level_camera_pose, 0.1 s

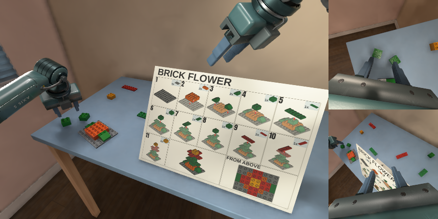R 136 109 371, -31 81 50, 86 1 52, 46. L -377 346 485, -29 89 35, 78 0 63, 52. Base. Head -11 35. Camera 421, 0 57 82, 100 0 0
R534527343469581550586501552046 L406586371471589535578500563052 B500500500 E500500

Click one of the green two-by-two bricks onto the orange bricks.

L398588373475589538583500555052
